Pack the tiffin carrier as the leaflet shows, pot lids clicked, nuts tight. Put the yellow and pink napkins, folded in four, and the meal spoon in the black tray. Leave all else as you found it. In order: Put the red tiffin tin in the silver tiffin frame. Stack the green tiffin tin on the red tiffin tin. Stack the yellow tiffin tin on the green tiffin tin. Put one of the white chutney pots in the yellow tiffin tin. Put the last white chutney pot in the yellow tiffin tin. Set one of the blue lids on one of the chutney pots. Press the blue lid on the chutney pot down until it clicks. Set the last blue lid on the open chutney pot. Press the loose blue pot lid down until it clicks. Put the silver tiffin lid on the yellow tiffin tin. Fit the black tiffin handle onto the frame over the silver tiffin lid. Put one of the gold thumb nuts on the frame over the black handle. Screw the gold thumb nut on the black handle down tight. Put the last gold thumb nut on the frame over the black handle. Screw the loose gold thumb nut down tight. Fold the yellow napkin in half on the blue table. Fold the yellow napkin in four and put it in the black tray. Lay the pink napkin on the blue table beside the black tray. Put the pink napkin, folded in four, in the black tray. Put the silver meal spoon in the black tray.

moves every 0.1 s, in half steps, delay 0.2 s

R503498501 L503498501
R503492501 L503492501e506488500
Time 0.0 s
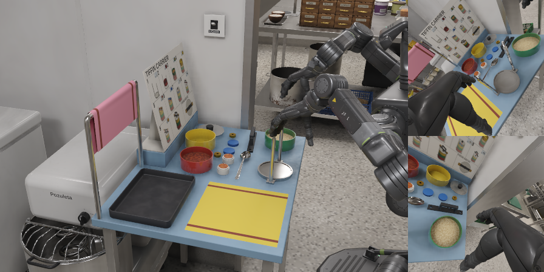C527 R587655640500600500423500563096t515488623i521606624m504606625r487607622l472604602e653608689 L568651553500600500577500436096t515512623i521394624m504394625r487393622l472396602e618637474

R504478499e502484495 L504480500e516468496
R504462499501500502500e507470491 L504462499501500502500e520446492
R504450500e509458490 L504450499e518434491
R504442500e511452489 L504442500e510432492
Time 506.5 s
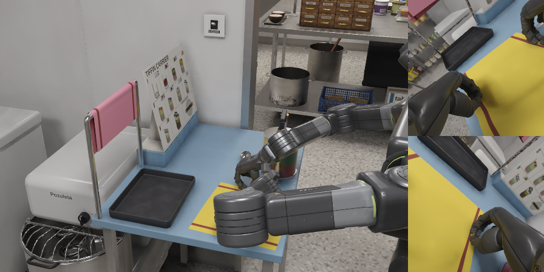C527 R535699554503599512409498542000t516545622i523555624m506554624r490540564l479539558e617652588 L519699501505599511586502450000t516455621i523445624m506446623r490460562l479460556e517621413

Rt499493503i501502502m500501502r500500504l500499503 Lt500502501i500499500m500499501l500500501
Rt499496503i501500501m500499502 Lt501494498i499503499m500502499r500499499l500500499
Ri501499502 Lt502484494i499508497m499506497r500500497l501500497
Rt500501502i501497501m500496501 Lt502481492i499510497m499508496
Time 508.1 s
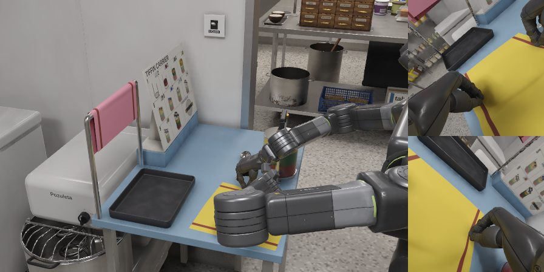C527 R535699554503599512409498542000t515544625i523549625m507549626r491540560l479540554e617652588 L519699501504599511586502450000t515456625i524450625m506451625r490460565l479461559e517621413

Ri497489495r499501498l500501498 Lt502479491r500500497l501499497
R502498499 L502498499r500500497
Rr500501498 Lr500500497l500500498
Rr500501499l500501499 Lr500500497l500500498
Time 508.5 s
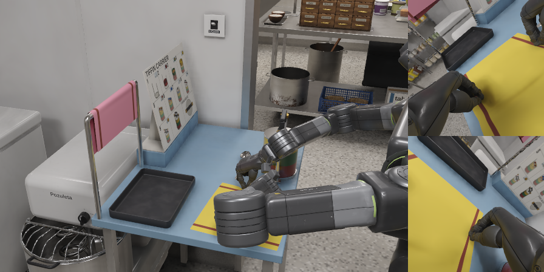C527 R535699554504599512409498542000t515545625i524549625m507549626r490541558l479541552e617652588 L519699501505599511586502450000t516452623i525449625m504454623r491460561l479460555e517621413

Ll500500498
Rr500501499 Lt502483492r500499498l500499498
Rr500501499 Lr499499498
Rr500501499 Lt500498498i497504498m502498500r499499498l500499498
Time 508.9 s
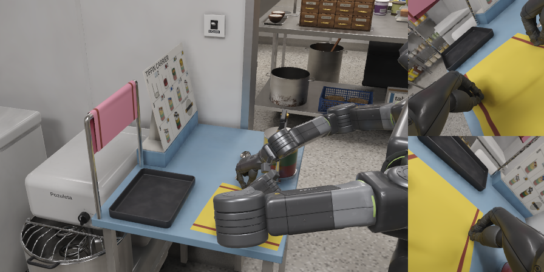C527 R535699554504599512409498542000t516545625i524549625m507549626r490542556l478542551e617652588 L519699501505599511586502450000t515451623i525449625m504455623r491460558l479460552e517621412

Rr499501499 Lt500502500i498502499m502497501r499499499l500499499
Lt499503500i499501500m502496502r500499502l500500502
Lt499500499i499503499m500498501r500500504l500501503
Rr500501500 Lt499500499m500498501l501501503
Li499503499r500500502l501500502
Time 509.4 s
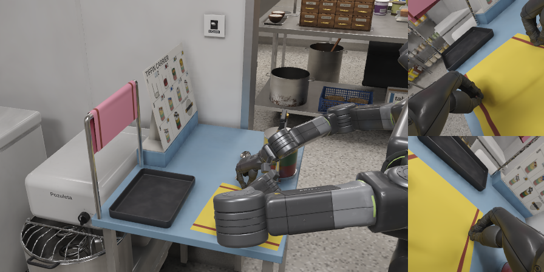C527 R535699554504599512409498542000t516545625i524549625m507549626r490542556l478542551e617652588 L519699501505599511586502450000t516454623i525447626m506453624r490459558l478459553e517621412

Lm500497501
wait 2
Lm499497501
Lt500500499m499497502
hold
Lt500501499
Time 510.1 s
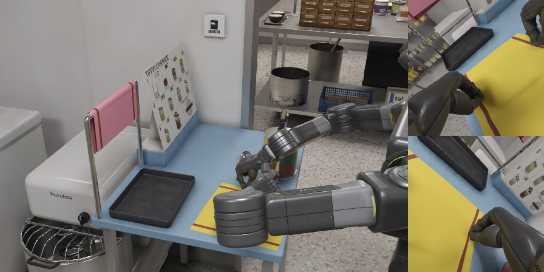C527 R535699554504599512409498542000t516545625i524549625m507549626r490543556l478542551e617651588 L519699501505599511586502450000t516454623i525447626m505453623r490459561l479460555e517621412

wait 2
Lt500498500m500499501
Lt501490498i498507498m500503499
Lt502482494i497510496m500507496r500500498l500500499
Lt502481493i496512495m500507496r500499497l500500498
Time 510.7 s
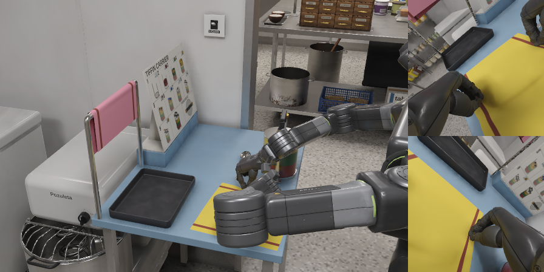C527 R535699554504599512409498542000t516545625i524549625m507549626r490543556l478542551e617651588 L519699501505599511586502450000t516454622i525448626m504452624r490459561l479460555e517621412

Li496511495
Lt502484493r500499497l500499498
Ll500499498
Lt502492496i497508497m502502499r500499497l500499498
Lt501500500i499504499m503498501l500499498
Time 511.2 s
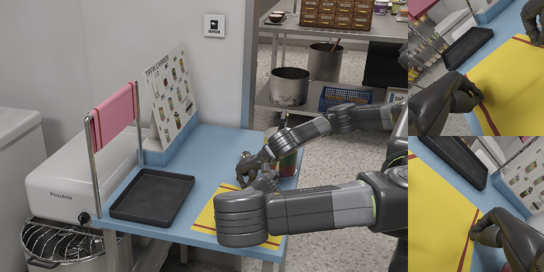C527 R535699554504599512409498542000t516545625i524549625m507549626r490543556l478542551e617651588 L519699501505599511586502450000t515449622i525449626m503455623r490458557l478459553e517621412

Lt500505501i499502500m503496502
Li499502499m501497501r500501502l501501502
Lt498504500m500497501r500502505l501502504
Lt498503500r500502506l501502505
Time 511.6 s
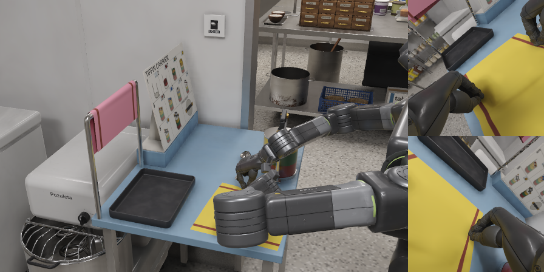C527 R535699554504599512409498542000t516545625i524549625m507549626r490543556l478542551e617651588 L519699501505599511586502450000t516452622i526447626m506453624r490457555l478458550e517621412

Lt498502500i500501500
Lt498501500
Lm500496502
Lt498502500m499496502r500499499
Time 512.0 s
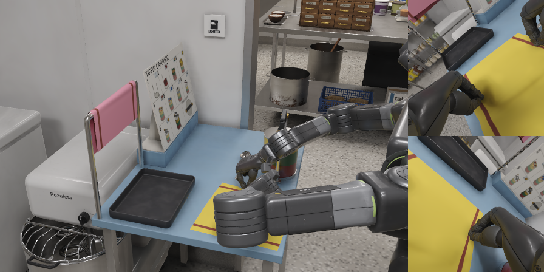C527 R535699554504599512409498542000t516545625i524549625m507549626r490543556l478542551e617651588 L519699501505599511586502450000t516453622i525449626m505454623r490459561l479460556e517621412

Ll500500499
Lt499502500
hold
Lt499502500i500501500
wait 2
Lt499502500m499496502
hold
Lt499502500
Lm500496502
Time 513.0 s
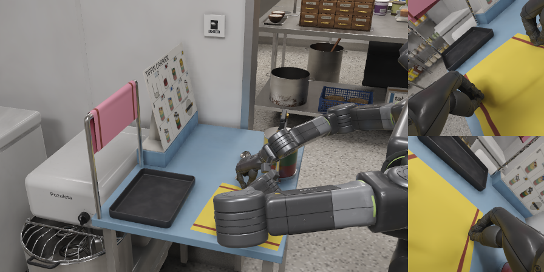C527 R535699554504599512409498542000t516545625i524549625m507549626r490543556l478542551e617652588 L519699501505599511586502450000t516454621i526449626m504453624r490458561l479460555e517621412

Lt500498501i499501500m500500501
Lt501490498i498505498m500504499
Lt502482494i497509496m500508496r499500498l500499499
Li496510495r499500497l500499498
Lt502485494i496509496
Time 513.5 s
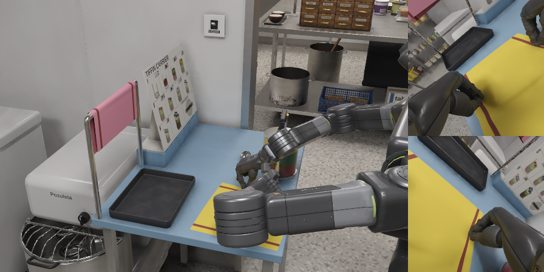C527 R535699554504599512409498542000t516545625i524549625m507549626r490543556l478542551e617652588 L519699501504599511586502450000t515452621i525450626m503452625r490458560l479460555e517621412

Lm502504497r500499498l500499498
Lr500499498l500499498
Lm502503498
Lt500500499i498504499m501499500r500499498l500499498
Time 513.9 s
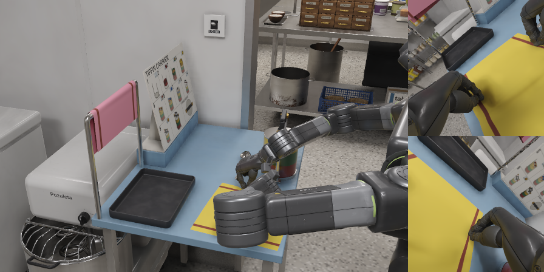C527 R535699554504599512409498542000t516545625i524549625m507549626r490543556l478542551e617652588 L519699501505599511586502450000t515445620i525451625m504456623r490458557l478459552e517621412

Lt498509502i499500500m501496502r500499498
Li499500500m500496502r500500501l501500501
Lr500501503l501501503
Li500501500r500501504l501502503
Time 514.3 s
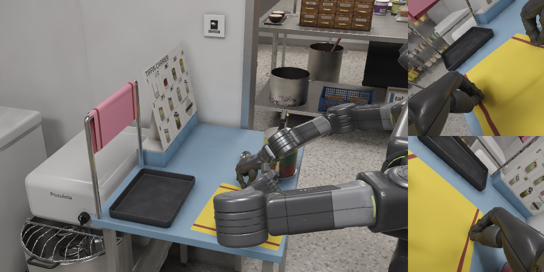C527 R535699554504599512409498542000t516545625i524549625m507549626r490543556l478542551e617652588 L519699501505599511586502450000t516447620i526449626m505455623r490457555l478458550e517621412

Lt497507502m500496502r500501503l501501503
Li500501500
Lt497507501i501500500
Lt496507501m499496503
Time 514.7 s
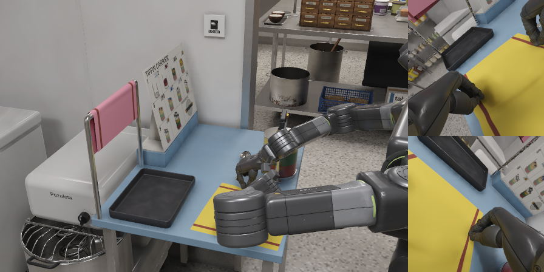C527 R535699554504599512409498542000t516545625i524549625m507549626r490543556l478542551e617652588 L519699501505599511586502450000t516448619i526449626m505455623r490458560l479459554e517621412

hold
Li500499500m499495503
hold
Lr500500501
hold
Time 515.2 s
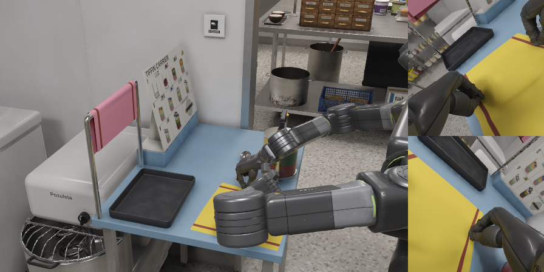C527 R535699554504599512409498542000t516545625i524549625m507549626r490543556l478542551e617652588 L519699501505599511586502450000t515450619i526451625m504456623r490458561l479459555e517621412

Lt496506501i501497501
Li502497501
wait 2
Lm499494503
Lt495506502
hold
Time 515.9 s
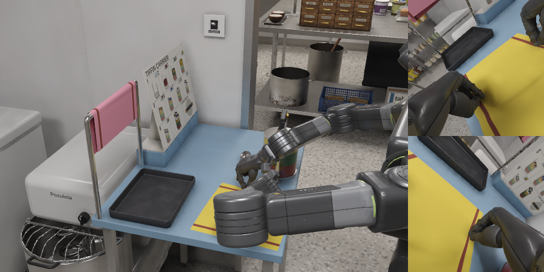C527 R535699554504599512409498542000t516545625i524549625m507549626r490543556l478542551e617651588 L519699501505599511586502450000t515451618i528448626m504455624r490458561l479459555e517621412

hold
hold
Li499500500
hold
Li499501500
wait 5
R501494502 L501494502
R501490502 L501490502
R502486499 L502486499
R502484499 L502484499i499501500m500497502
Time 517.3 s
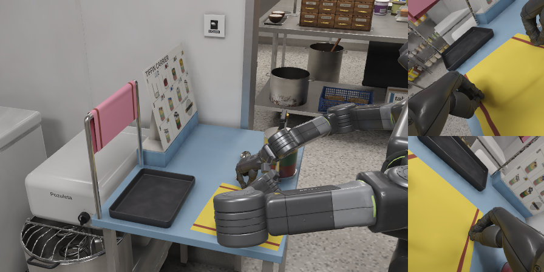C527 R534698554504599512409498542000t516545625i524549625m507549626r490543556l478542551e617651588 L519699501505599511586502450000t515452618i527449626m504454624r490458561l479459555e517621413

R502482499 L502482499
R503482500t499499499i500501500m499502499r500499501l500499501 L502482499
R503482500t500498499i500502500r500498505l501498504 L502482499
R502484499t500498498i500501500m499502499r500498507l501498506 L502484499
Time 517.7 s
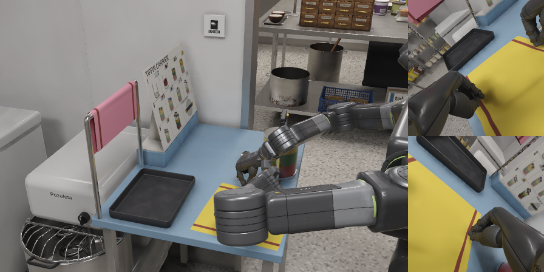C527 R535695554504599512409498542000t516545625i524550625m507549626r490543556l478542551e617650589 L519696501504599511586502450000t515452618i526449626m504454624r490458561l479459555e517619412

R502488499t501501499i500499500m499500500r500499506l501499506 L502488499
R502492499t501504498i500498499m499498499l500500503 L503492500
Ri499497499r500500499l500500499
hold
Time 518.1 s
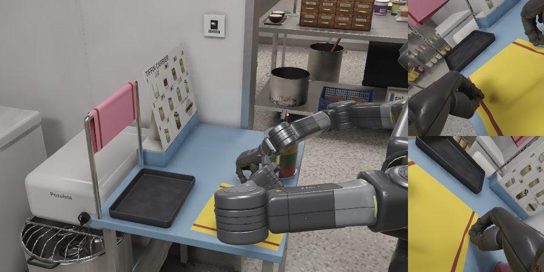C527 R535693554504599512409498542000t516542624i525551626m506551626r490541563l479539557e617649589 L519693501505599511586502450000t515452618i526449626m504454624r490458561l479459555e517618411

Rr500500498
Rl500501499
Rt501504499
Rt501503499i500498499 Lt495505502
R503498498t501499500i500501500m500502500r500500502l501500501 Lt495508502i500498500m500494501r500500502l501501502
R505498497t500494500i501506500m501506500r500500503l500500502 L502498499498502501500t495514503i500493502m500489502l501502503
R507498495498500501500t500492500i500508500m501508500r500501503 L503498498t495516503i501491502m500487503r500500502
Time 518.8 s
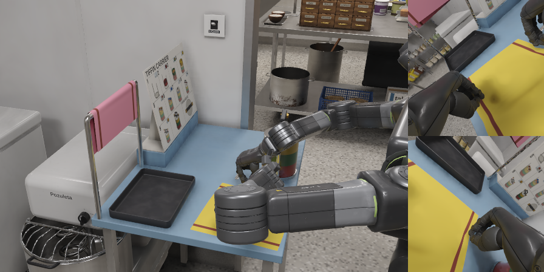C527 R535693554504599512409498542000t516543624i525551625m505551625r490541561l478540555e617649589 L519693501505599511586502450000t515452618i526449626m504453624r490458561l479460555e517618411

R508500497i500506500r500500502l500500502 L503498498500502503500t496515502i501491501m500489502r500500502l500501502
R508500497t500494500i499506500m500506500r500500502 L503498498500502503500t500507501i499496499m501494500r500500502l500500502
R507500495500498503500t499495501i499505500m500505500 L504500499t501505501i499493499m501494499
R507498495t499495501i499505500m500505500r500499501l500500501 L504500499498502501500t502503501i499493499r500501501
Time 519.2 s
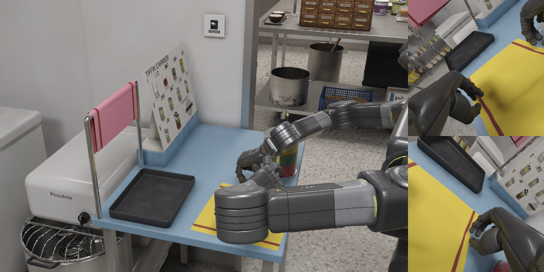C527 R536693553503599511409498542009t516535624i524559625m506559625r490541565l478540558e617649589 L519693501503599510585502448014t510469621i526441628m504440627r490459564l479461558e517618411

R508498497t500495500i500505500m500505500r500499501 Lt502503502i499495499m501496500r500501501
R506498498t500496500i500504500m500504500l500499501 L503498498498502501500t502503501i499497499m501497500
R507500495t500496500i500504500m500504500 L503498498498502501500t501504501i499496499m501495500
R507500495498500501500t500496500i500504500m500504500 L503498498500502503500t501503501r500500501
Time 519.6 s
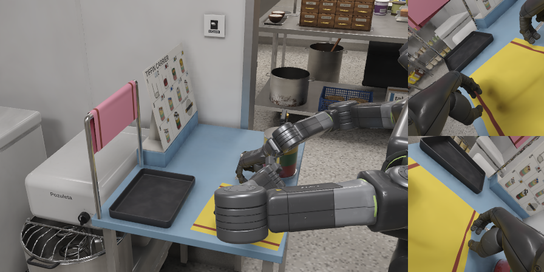C527 R537693552502599511409497541021t515529624i524565625m506565625r490540566l478540559e618649590 L520693500503600509585502447024t513473623i525435626m506434626r490460565l479461559e517618412

R507498495t500495500i500504500m500505500l501500500 L504500499500502503500t501505501i499495500m500495500
R508498497t500495500i500504500m500504500 L504500499498502501500
R507498495t500496500i500504500m500504500 L504498499498502501500t501505501i500495500m500495500
R507500495498500501500t500496500i500504500m500504500 L503498498m500497499
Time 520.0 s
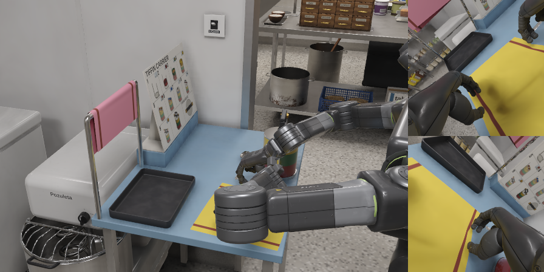C527 R538693552501599510409497541031t515524624i524570625m506570625r490540566l479539559e619650590 L520693500502600508584503446034t514478624i524429626m506429626r490460566l479461559e517618412

R507500495t500496500i500504500m500504500 L503500498500502503500t501504500i500496499m500496499
R508500497500498503500t500495500i500504500m500504500 L503500498498504501500t501503500i500497500m500497500
R508498497t500495500i500504500m500504500 L504498499t500503500i500496500m500496500
R507498495t500495500i500505500m500504500 L504498499498502501500t500504500i500496500m500496500
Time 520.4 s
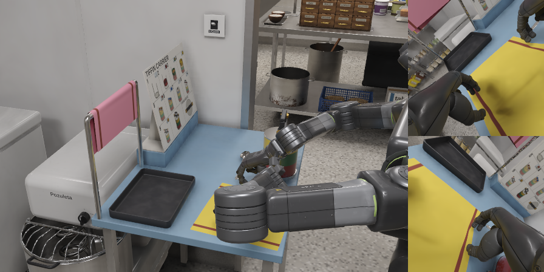C527 R539694551500600510409496541041t515519624i524575625m506575625r490540566l479539559e620650590 L521694500501600507583503444043t515482624i524425625m506424625r490460566l479461559e517618412

R507500495t500496500i500504500m500504500 L503498498500502503500t500504500i500496500m500496500
R507500495498500501500t500496500i500505500m500505500 Lt500505500i500496500m500496500
R508500497t500496500 L503500498498502501500i500496500m500497500
R506498498t501495500i500504500m500505500 L504500499498502501500t500505500i500495500m500496500
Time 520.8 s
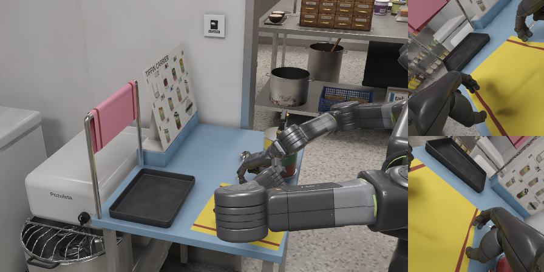C527 R540694550500600509409496540052t514514624i524580625m506580625r490540566l479539559e621650590 L521694500500600507582504443052t515487624i524420626m506420625r490460566l479461559e517618412

R507498495i500504500 L504498499500502503500m500496500
R507498495t500495500i500505500m500505500 L504498499t500505500i500496500m500495500
R507500495498498501500t500496500 L504500499500502500500i500497500m500496500e500494503
R505500497t500496500i500504500m500504500 L504498499498502501500t500504500i500496500m500496500
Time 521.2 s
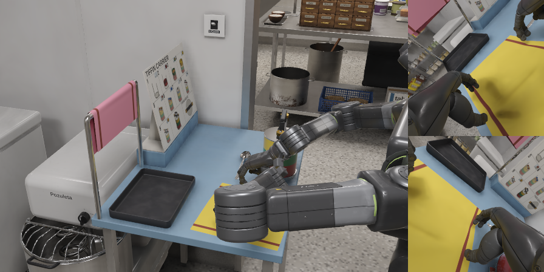C527 R541694549499600509409496540062t515509624i524586625m506586625r490540566l479539559e621651590 L521694499499600506581504442062t515492625i524415626m506415625r490460566l479461559e517618412

R505498497t500496500i500503500m500503500 L502498499498502501500t500504500i500496500m500496500
hold
R503498498 L502498499
hold
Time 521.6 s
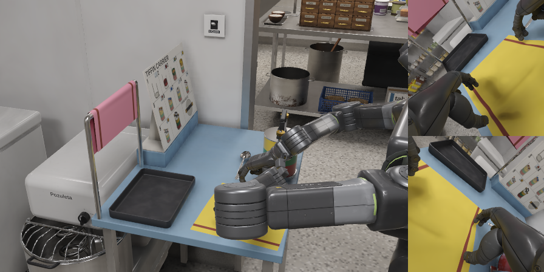C527 R542694549499600508408496540071t515504624i524590625m506590625r490540566l479539559e622651591 L521694499499600505581504441071t515496625i524410626m506410625r490460566l479461559e517617413

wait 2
R503502500 L503504500
R501508502 L503508500
R500514500 L503512500
R502516499 L501514502499500498500
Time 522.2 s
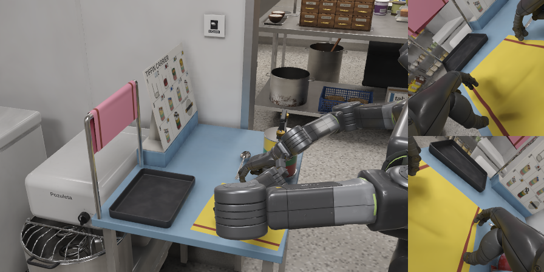C527 R542695549499600508408496539071t515503624i524590625m506590625r490540566l479539559e622651591 L522695499499600505581504441072t515497625i524410626m506409625r490460566l479461559e517618413

R502516499499500498500 L501516502
R502512499 L501514502
R502508499499500498500 L503510500
R502506499 L503506500
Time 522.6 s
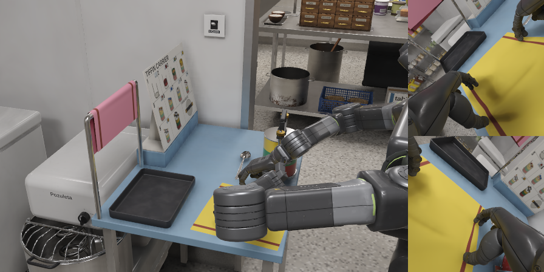C527 R542698549500600508408497540071t515503624i524590625m506590625r490540566l479539559e623653590 L522698500500600505581503441072t515497625i524410626m506409625r490460566l479461559e517620414

Lt501500500
hold
Rt501500500
L502502499500500500500
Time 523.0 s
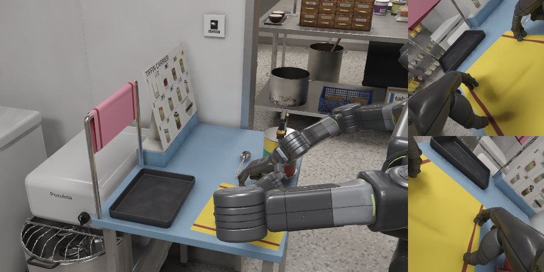C527 R542699549501600507408498540071t514503624i524590625m506590625r490540566l479539559e622653590 L522699500500600504581503441072t514497624i524410626m506409625r490460566l479461559e517620415

Rt502500500 Lt502500500
hold
Rt501504500i500499500m500499500 L502502499t501498500m500501500
Rt501511500i500495500m500495500r500500498l500500499 Lt501491500i499504500m500505500r500500498l500500499
Rt501517500i499492500m500492499r500500497l500500497 Lt501496500i500504500m500504500r500501500l500500501
Rt502524499i499489500m500489499r500500497 L500502500501500502500t501492500i500503500m500503500r500500499l500499500
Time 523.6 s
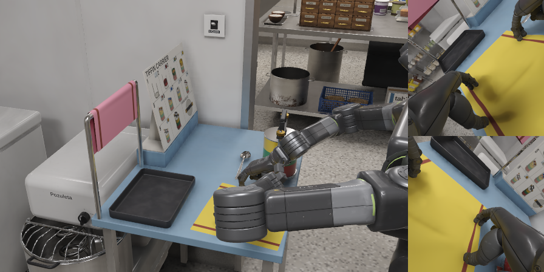C527 R542699549501600507408498540071t514504624i524589625m506589625r490540566l479539559e622653590 L522699500500600504580502441072t514496624i524410626m506410625r490460566l479461559e517620415

Ri499491500m500491499r500500497l501501497 Lt500498500m500502500r500500501l500500501
R501504502502500503500t501493500i501502500m500502501r500500502l500500502 Lt501496500i500501500
R501504502i501504500m500504501r500500502l500499503 Lt501490500i500505500m500505500r500500499l500500498
Rt500482501m500504501 Lt500496500i500504500m500503500r499500500l501500500
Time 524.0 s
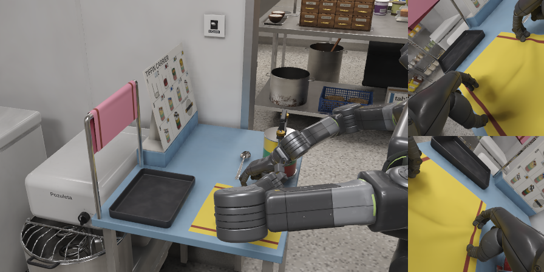C527 R542699549500600507408498540038t515525623i523578625m506578624r490540563l479540556e623653590 L522699500500600504580502441064t515493624i524413626m506414625r490460566l479461560e517620415

Rt500489501i500499500m500499500r500500501 Lt500495500i500505500m500504500
Rt501492501i500498500m500498500r500500501 L502502499502500503500t500494500m500503500
Rt501500500i500499500m500499500 Lt501485499i499506500m500507499r500499498l500500498
Rt501508500i500498500m500498500 Lt502476497i499510499m500511498r501500497
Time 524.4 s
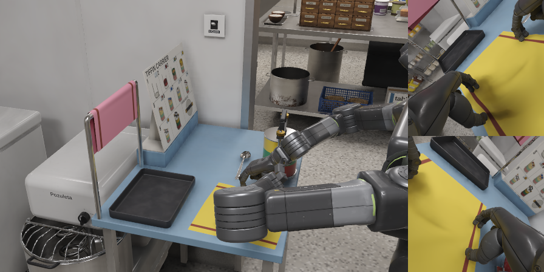C527 R541699549499600508408496539056t514511624i524582625m506582625r490540565l479539559e623653590 L522699500500600505580503441056t515489624i524419626m506418625r490460566l479461559e517620414

R503506500501500502500t501515499i500496500m500496500r500500498l501501498 L499504498t502478496i499511498m500511497l501500497
R503506500t502522497i499492499m500492498r500500497 Lt501484496i500510498m500510498r500500497l501499497
Ri499492499m500492498r500500497l501500497 Lt500494499i500507499r500500497
Rt502518496i499490498m500491498r500500497l500500498 Lt499502501i500503500m500503501r500500497l500500498
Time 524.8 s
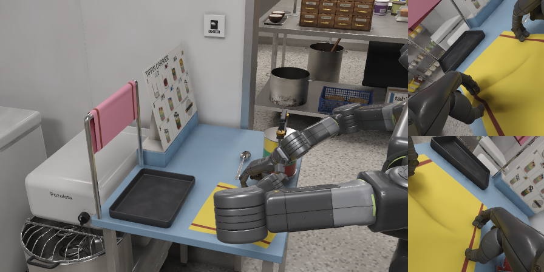C527 R542699549499600508408496539046t514517624i524578625m506578625r490540565l479539558e623653590 L522700500499600505580504441021t517466621i523430624m506430623r490460563l479461557e517621414

Rt501513497i500491499m500491499r500500497l500500498 L502498499501500502500t499505502i500500501m500500501r500500499
R503502500501500502500t501510498i500491499m500492499r500500497l500500498 Lt499509503i500497501m500497502r500500502l501500501
R504500499t500503500i500495500m500496500r500500497l501501498 L502498499t499512503i501495501m500494502l500500504
Rt500497502m500499501l500501498 Lt499513503i501495501
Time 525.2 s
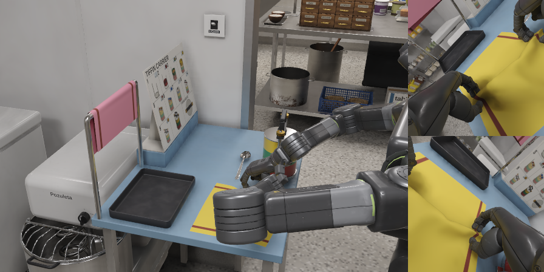C527 R541699549499600508408496540013t516539620i523567624m506567623r490540561l479539555e623653590 L522700500498600506580505441017t516465621i523433624m506434623r490460560l479461554e517621414

Rt499495503i500500501r500501497l500501498 Lt499513502m500496501r500500502l500500504
Rt499494503m500500501l500501498 Lt499511501r500500502l500500502
Rt499495502m500500501r499502499l500501499 Lt500510501
Rr499502501l500500501 Lt500509501r500500502
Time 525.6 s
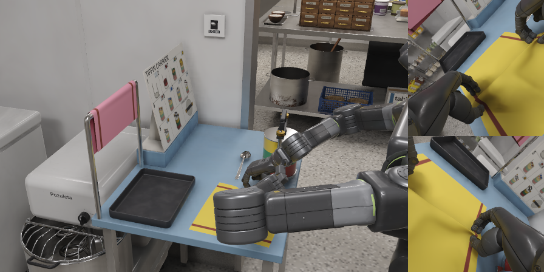C527 R542699549498600508408495539011t516538622i523564624m506565624r491540558l479541553e623653590 L522699500498600506580505441032t515475624i524428625m506428625r490460564l479461559e517621414

Rt499495502r500501502l500499502 Lt500508501
Ri501501501r500500503l500499503
Rt499495502r500499503 L503504498
Rr500499503l501499502
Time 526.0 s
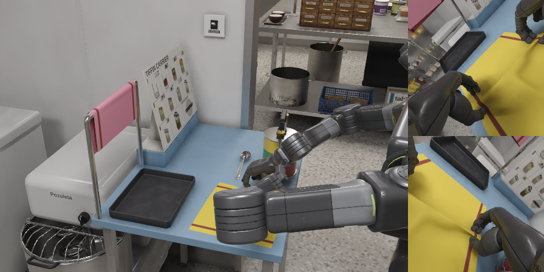C527 R542699549498600508408495539012t516537622i523564625m506565624r490542559l478540553e623653590 L522699500498600506580505441037t515480624i524428625m506428625r491460566l479461560e517621414

Ri500499500l501499502 Lt500504501
Rr500500502 Lt500503501
Rm500499501
Rl500500501 L503502498t500502501
R503500500r500500501 L502500499
R503496500l500500501 L502496499t500501501
R503494500 L501492502t500502500i500498500m500499500
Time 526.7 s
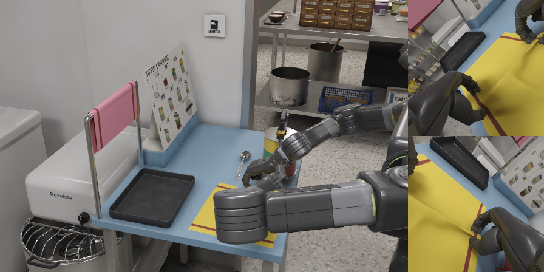C527 R542699549498600508408495539012t515536623i524564625m506564625r490541563l479539557e623653590 L522699500499600506580504441038t515481625i524428625m506428625r491460566l479461560e517621414

R502492499 L501490502
R500492500r500500501 L500492503500500500500t500500499i500498500m500498500
R494492502500500500500t500496500i500503500m500503500l500500501 L497494502t500500499i500497500m500497500
R491494504499500498500i500502500m500502500r500500502 L495496503499500498500
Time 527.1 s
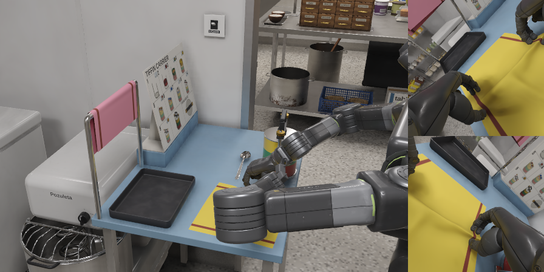C527 R542698549499600508408495539016t515533624i524564625m506564625r490541564l479539558e623652590 L522698500499600506580504441041t515483625i524426625m506427626r491460566l479461560e517620414

R490496502497500500500t500490500i500508500m500507500l500500502 L496498505t500503500i500496500m500496500
R491498504497500500500t500496500i500502500m500502500r500499501 L498498504499500498500t500502500e499490508
R491496504t500492500i500506500m500506500 L498498504t500505500i500495500m500495500
R489496505499500498500t500498500i500502500m500502500 L498496504499500498500t500502500i500498500m500498500
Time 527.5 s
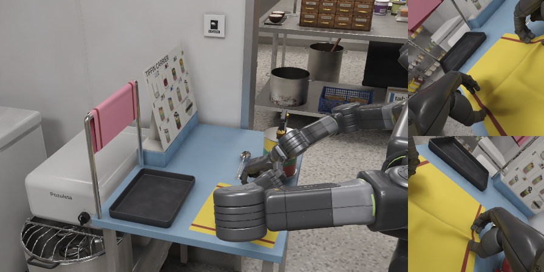C527 R540698550499600507408496539028t515526624i524569625m506568625r490541566l478539559e622652590 L521697501500600505580503441046t515484625i524423625m506423626r491460566l479461560e517619415

R491496504t500492500i500507500m500508500 L497496502t500505500i500495500m500495500
R492496503499500498500t500498500i500502500m500502500 L497498502t501502500i500498500m500498500
R496496501497500500500t501493500i500507500m500507500 Lt501504500i500496500m500496500
R497498502 L501498502499500498500i500498500
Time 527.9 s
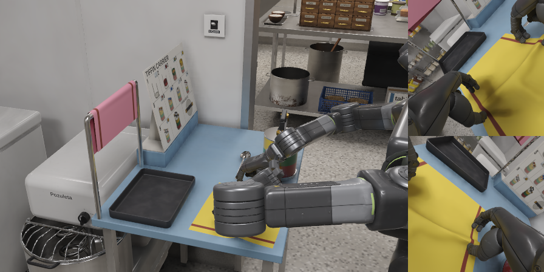C527 R537697551500600506408498539039t514520624i524574625m506574625r490540566l478539560e620651590 L520697502501600504580502441055t514488625i524418625m506418626r491460566l479461560e516618416

Lt500502500
Rt500498500
R502498499
hold
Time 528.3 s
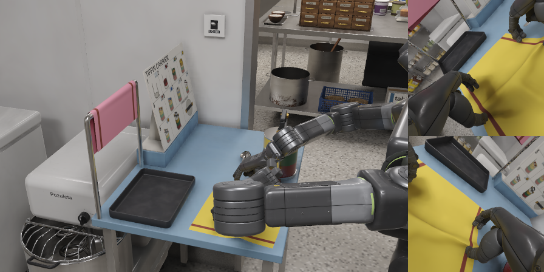C527 R537697551501600505408499540050t515515624i524579625m506579626r490540566l478539560e620651590 L519697502501600504580501441060t515490625i524416625m506415626r491460566l479461560e516618416

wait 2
R502500499 L502500499
R502502499 L502502499
R502506499 L502506499
R502506499 L502506499
R502506499 L502506499
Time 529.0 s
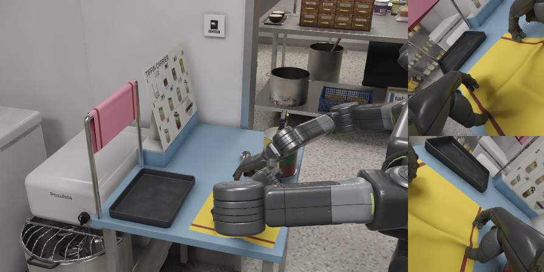C527 R537698551501600505408499540050t515514624i524579625m506579626r490540566l478539560e620652590 L519698502501600504580501441060t515490625i524416625m506415626r491460566l479461560e516618416

R502504499499500498500 L502504499
R502502499 L502504499
R503504500
hold
